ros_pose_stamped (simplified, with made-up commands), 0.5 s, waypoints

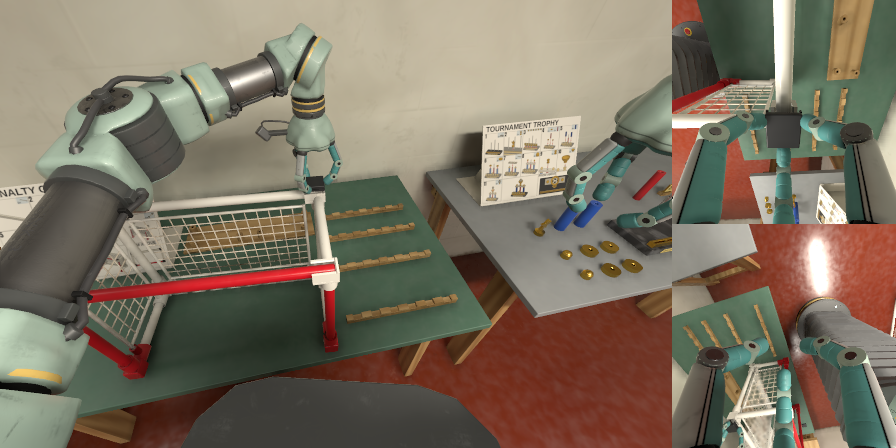R 404 -331 483, 0 0 -100, -85 52 0, 41, tips 0 -29 147, 25 15 147, -25 14 146. L 613 79 358, 0 0 -100, 75 66 0, 42, tips 0 29 146, 26 -15 146, -24 -14 146. Base. Head 3 44. Camera 109 2 716, 72 4 -70, 5 -100 0
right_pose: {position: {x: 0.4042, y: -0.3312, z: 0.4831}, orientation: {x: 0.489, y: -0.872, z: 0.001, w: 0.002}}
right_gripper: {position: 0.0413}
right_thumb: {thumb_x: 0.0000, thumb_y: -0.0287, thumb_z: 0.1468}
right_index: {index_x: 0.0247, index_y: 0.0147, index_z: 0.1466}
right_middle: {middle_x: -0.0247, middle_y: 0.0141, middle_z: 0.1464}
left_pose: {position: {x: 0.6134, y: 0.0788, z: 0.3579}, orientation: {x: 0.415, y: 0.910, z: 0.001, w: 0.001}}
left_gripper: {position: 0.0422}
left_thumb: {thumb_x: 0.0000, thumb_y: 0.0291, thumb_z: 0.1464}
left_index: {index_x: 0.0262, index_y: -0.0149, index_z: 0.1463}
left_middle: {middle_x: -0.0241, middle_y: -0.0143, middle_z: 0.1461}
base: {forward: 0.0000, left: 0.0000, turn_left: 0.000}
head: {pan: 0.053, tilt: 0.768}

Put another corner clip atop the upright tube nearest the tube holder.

right_pose: {position: {x: 0.4043, y: -0.3305, z: 0.4833}, orientation: {x: 0.489, y: -0.872, z: 0.001, w: 0.002}}
right_thumb: {thumb_x: 0.0000, thumb_y: -0.0291, thumb_z: 0.1470}
right_index: {index_x: 0.0243, index_y: 0.0142, index_z: 0.1464}
right_middle: {middle_x: -0.0249, middle_y: 0.0141, middle_z: 0.1464}
left_pose: {position: {x: 0.6128, y: 0.0796, z: 0.3554}, orientation: {x: 0.415, y: 0.910, z: 0.001, w: 0.001}}
left_gripper: {position: 0.0275}
left_thumb: {thumb_x: 0.0010, thumb_y: 0.0143, thumb_z: 0.1405}
left_index: {index_x: 0.0103, index_y: -0.0019, index_z: 0.1384}
left_middle: {middle_x: -0.0129, middle_y: -0.0071, middle_z: 0.1419}
